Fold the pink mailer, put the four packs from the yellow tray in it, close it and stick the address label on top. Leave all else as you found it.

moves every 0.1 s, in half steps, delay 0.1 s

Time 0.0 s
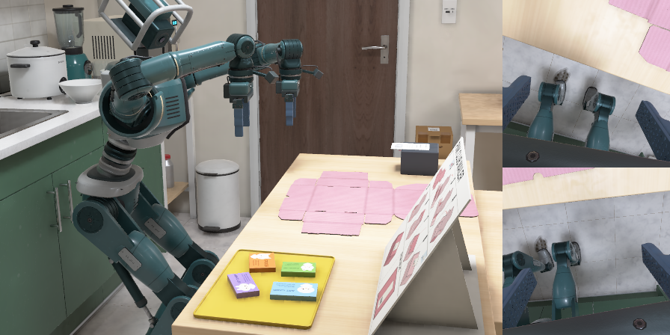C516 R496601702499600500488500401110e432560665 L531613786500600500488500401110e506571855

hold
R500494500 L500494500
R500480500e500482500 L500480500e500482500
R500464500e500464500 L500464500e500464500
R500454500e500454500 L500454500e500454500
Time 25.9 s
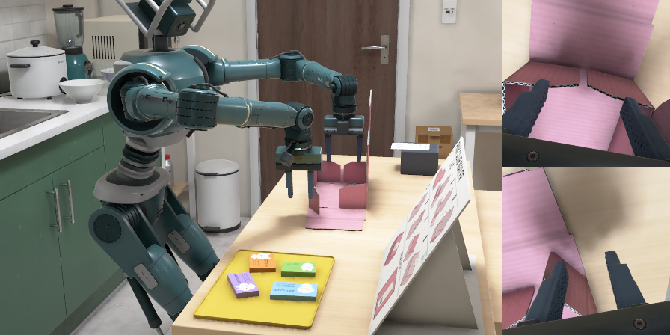C516 R534640679503598517401501517040e478570621 L567635745500600500598500480075e534574812

R537504531
R528502542
R520502549
R514502555
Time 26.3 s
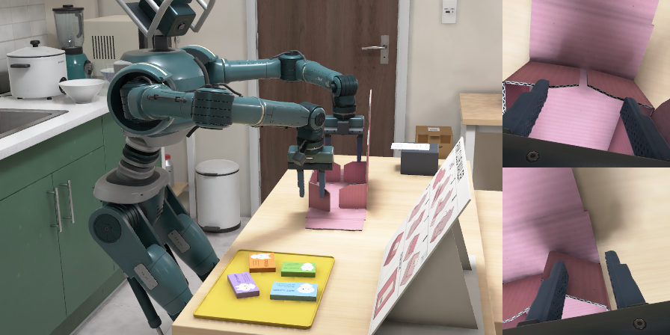C516 R540641686503599517401500517040e485570627 L567635745500600500598500480075e534574812

R512500558e535490537
R512502555e532494535
R510502550500500500490e529500533
R503502535e517500521
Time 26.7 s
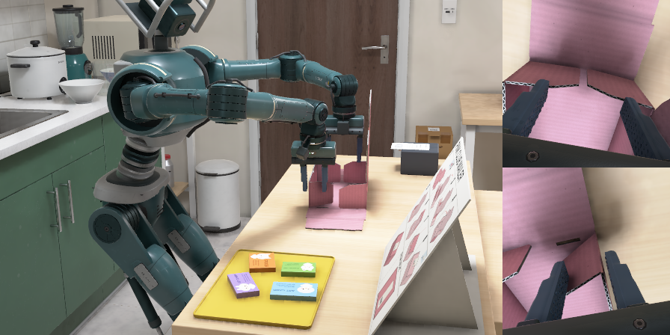C516 R542641698503599517401501517039e492570635 L567635745500600500598500480075e534574812

R499500521500500500483
R495502511
R497502508500500500490
R497502505
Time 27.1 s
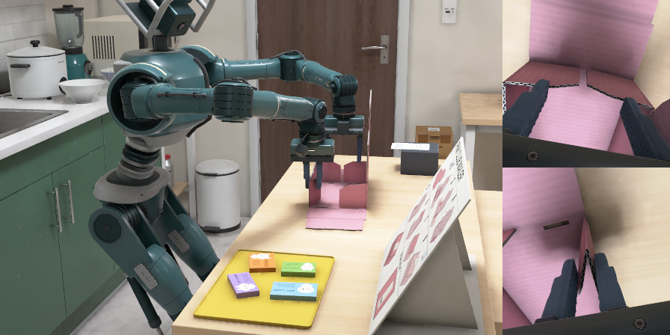C516 R541641702503599516401500517015e494569636 L567635745500600500598500481075e534574812

R499502502501500498495
hold
R501502498502500501508
hold
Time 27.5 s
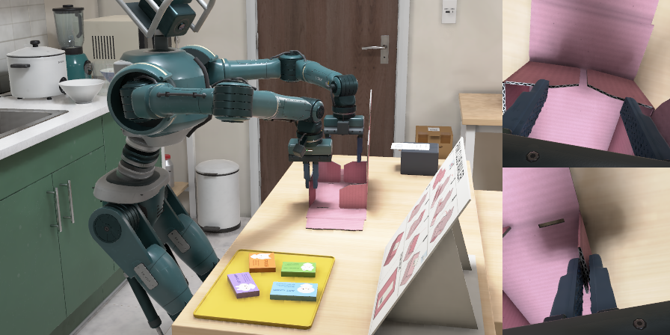C516 R540641703504599517401501517009e493569636 L567635745500600500598500481075e534574812

hold
hold
R503502499500500500514
R505502489
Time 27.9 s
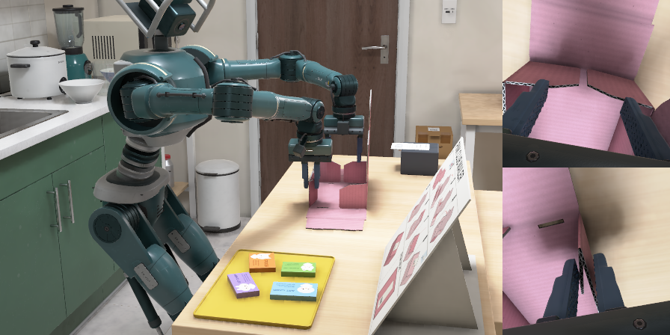C516 R540641702503598517401500517021e493569635 L567635745500600500598500481075e534574812

R505502477499500502514
R505502463
R506502451
R500502438500500500500
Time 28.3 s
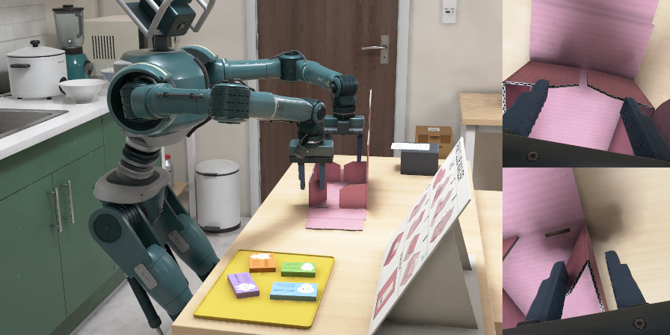C516 R541641697503599517401500517040e490570632 L567635745500600500598500481075e534574812

R494502432500496500500
R494498432495476497500
R499496435492454495460
R505496441489442495500e481490485
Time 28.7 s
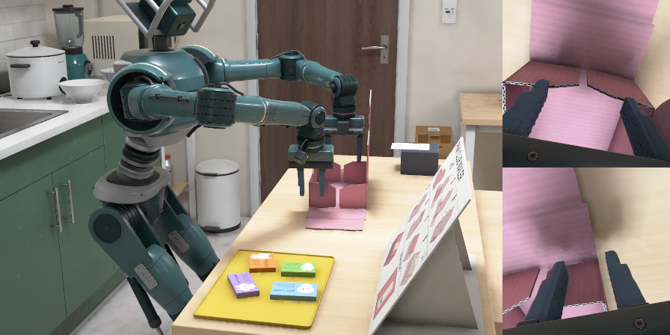C516 R539640682503599515400502505040e482570625 L567635745500600500598500481075e534574812

R508500443489440495500
R513504447491440496500
R518506447492440497500
R518506450492440497500
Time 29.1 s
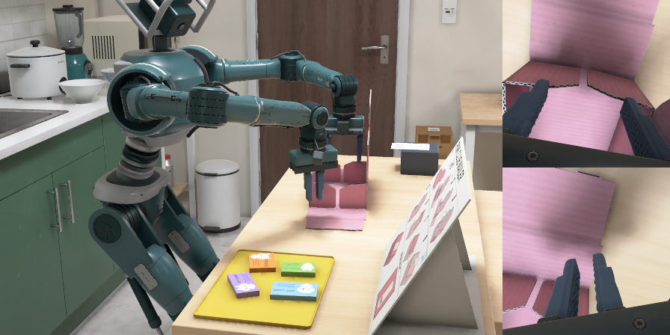C516 R541640670501600509408505461007e480570623 L567635745500600500598500481075e534574812

R518506450493440496500
R519506453493440496500
R521508454494440498500
R522508455494440498500
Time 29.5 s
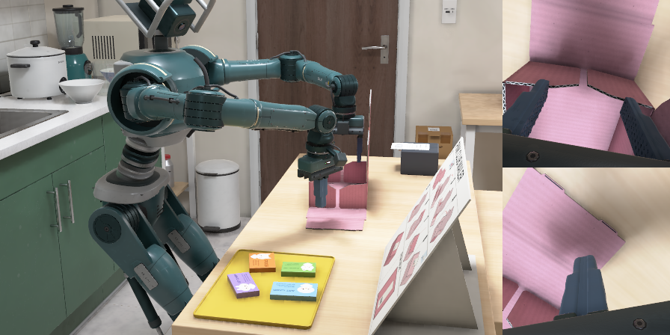C516 R544641660501600505434504425000e479571622 L567635745500600500598500481075e534574812

R522508455494438498500e505500503
R520508455494438498500e503498502
R519508460496444499500
R512508474496464499500
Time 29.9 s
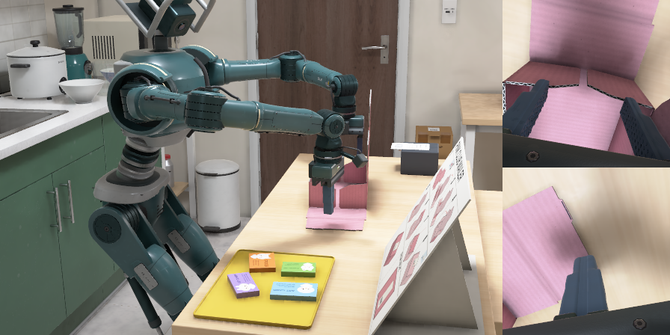C516 R548642650501600501473501404000e479571622 L567635745500600500598500481075e534574812

hold
R503502499
hold
R504508501
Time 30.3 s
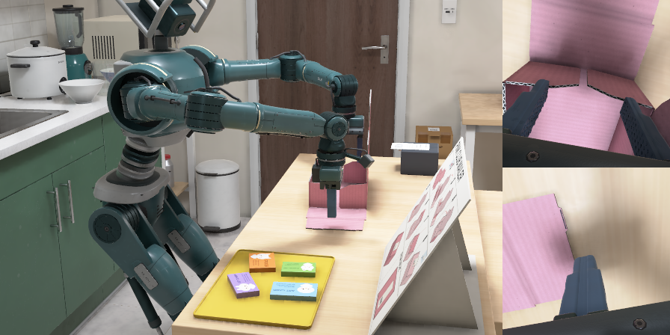C516 R549643648501600500483500401000e479572622 L567635745500600500598500481075e534574812

R508534503
R508558505
R507554504
R504534505
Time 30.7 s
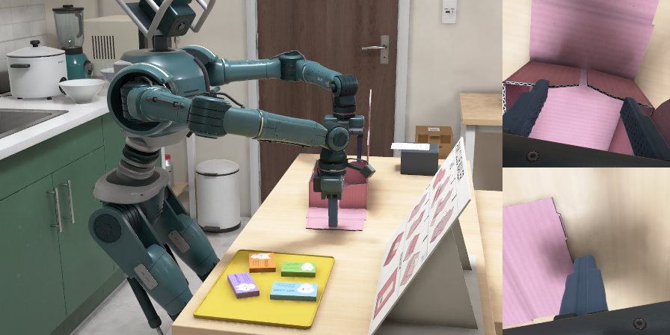C516 R549651649501600500483500401000e481576624 L567635745500600500598500481075e534574812

R505516510
R505504515
R505496515
R505486508
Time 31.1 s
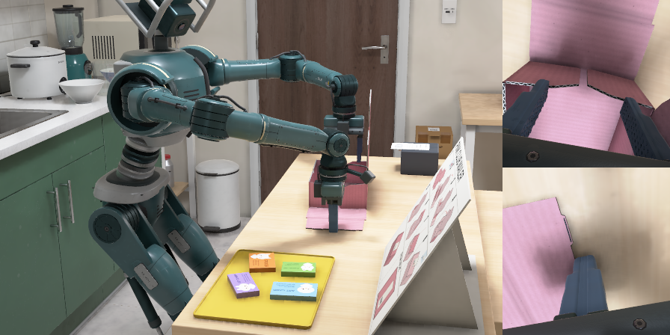C516 R550653650501600499483499401000e482576624 L567635745500600500598500481075e534574812

R503476509504498501500
R504472512
R503470517507500500500
R505466522510500499500
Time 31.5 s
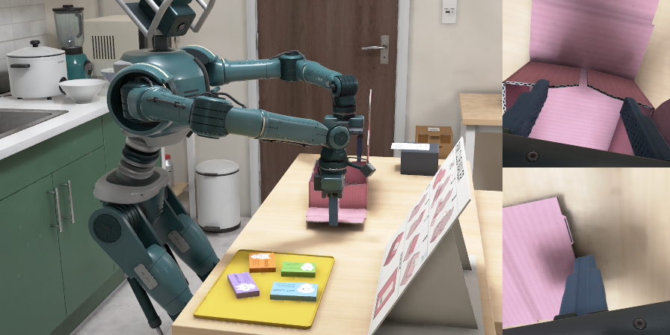C516 R550647651501600501483501401000e481574624 L567635745500600500598500481075e534574812

R506466530516500498500
R508470536517500499510
R507476540518500498509
R510482547519498496520
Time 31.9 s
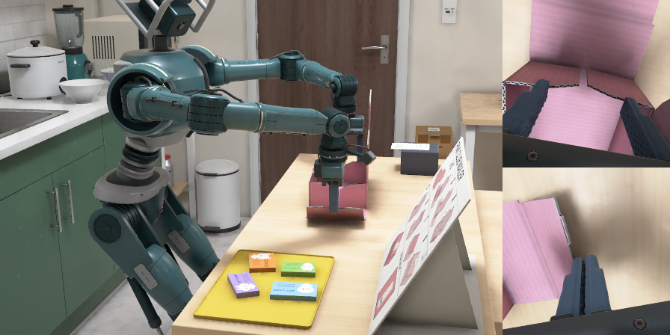C516 R551639656503599512483512402007e480573623 L567635745500600500598500481075e534574812

R510498550518498498500
R510506547516500498525e510506507
R509516544510500499500e514506512
R508524543504500501520e519508515
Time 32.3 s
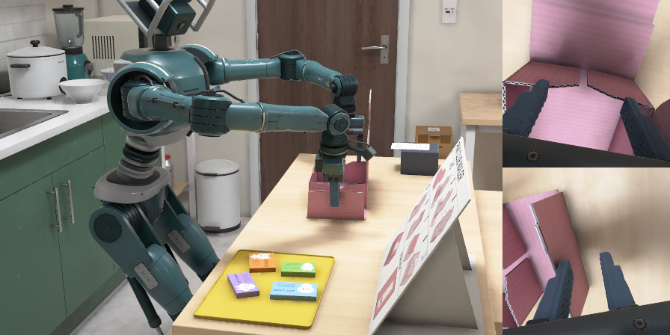C516 R553640666504597522484522404036e482574625 L567635745500600500598500481075e534574812

R509540534497500501500e520514518
R508546524494500501510e520510518
R504534512494500501500e514508512
R504516505
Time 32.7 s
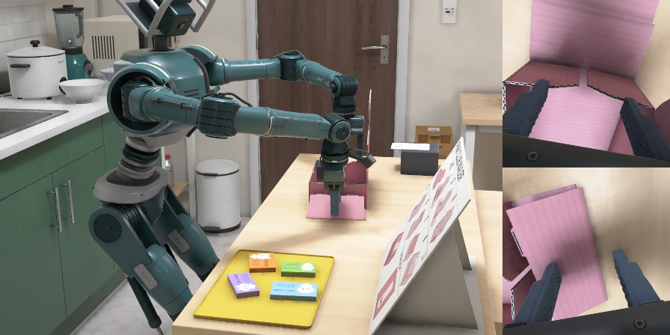C516 R553647672504598520484520403055e486576628 L567635745500600500598500481075e534574812

R504524512492500502500
R506540523485500505500
R506532528488500504500
R506512528497500501500
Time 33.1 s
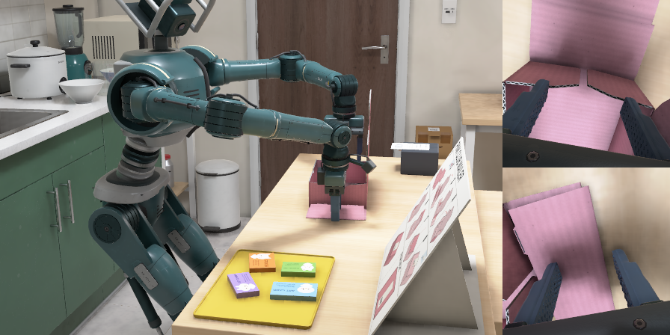C516 R554652675502599512484512402055e490577632 L567635745500600500598500481075e534574812

R504492519518500498500
R502478511539500495500
R503466509550500492500
R503462509552498493500
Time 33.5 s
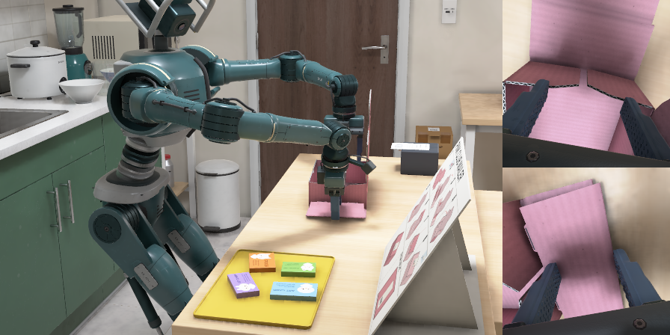C516 R554648677506594533484534407056e485580627 L567635745500600500598500480075e534574812

R504460512550498492500
R505462518543500492500
R506462528528500494500
R509464534510500499500
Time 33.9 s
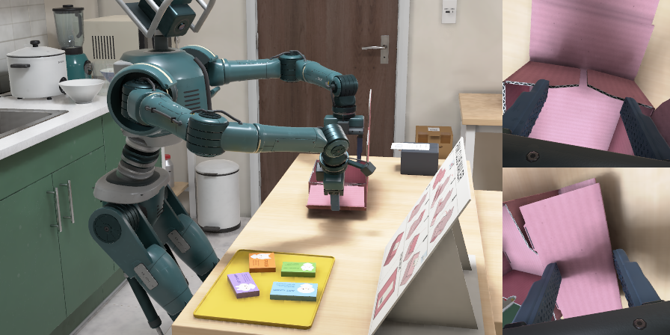C516 R555640680510581558486559420055e479584623 L567635745500600500598500480075e534574812

R510468543492500502503
R510476550475500505505
R509488551462500506500e551450543
R509500551456500505500e558448557 L499528502
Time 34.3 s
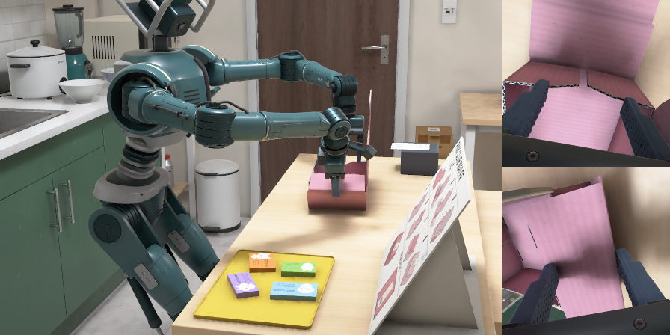C516 R556635689507589545485545412060e487577628 L567635745500600500598500480075e534574812

R510510543456500505500 L499518502
R508518532461500505500 L498506499
R506514516476500504500 L499504497
R501504506492500502503
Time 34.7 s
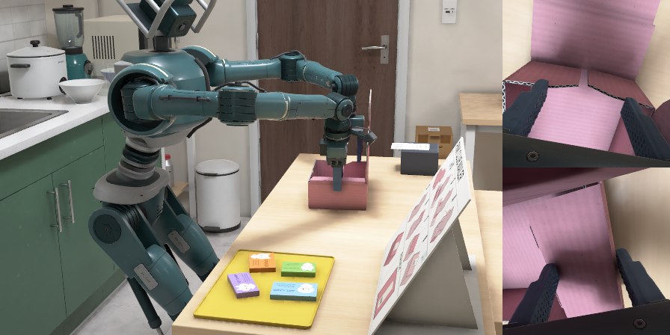C516 R558637696504598520484520403060e496571639 L567635745499600500598501481077e534574812

R500500500
R502500501500500500500
hold
hold
